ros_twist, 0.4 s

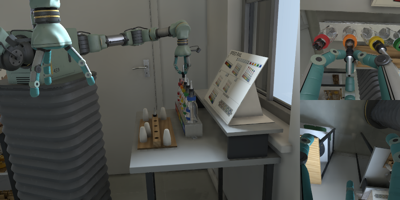R 378 -358 400, 0 0 -100, 0 100 0, 142, tips 0 -82 147, 71 41 147, -71 41 147. L 500 538 275, 0 -1 -100, 80 -61 0, 17, tips 0 16 146, 15 -9 147, -15 -8 146. Base. Camera 828 -875 516, -35 90 -27, 94 34 -7

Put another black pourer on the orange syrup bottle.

right_twist: {linear: {x: 0.000, y: 0.000, z: 0.000}, angular: {x: 0.00, y: 0.00, z: 0.00}}
right_gripper: {position: 0.142}
right_thumb: {thumb_x: 0.000, thumb_y: 0.000, thumb_z: 0.000}
right_index: {index_x: 0.000, index_y: 0.000, index_z: 0.000}
right_middle: {middle_x: 0.000, middle_y: 0.000, middle_z: 0.000}
left_twist: {linear: {x: -0.001, y: 0.000, z: -0.006}, angular: {x: 0.00, y: 0.00, z: 0.00}}
left_gripper: {position: 0.003}
left_thumb: {thumb_x: 0.000, thumb_y: 0.000, thumb_z: 0.000}
left_index: {index_x: 0.000, index_y: 0.000, index_z: 0.000}
left_middle: {middle_x: 0.000, middle_y: 0.000, middle_z: 0.000}
cmd_vel: {linear: {x: 0.000, y: 0.000}, angular: {z: 0.000}}
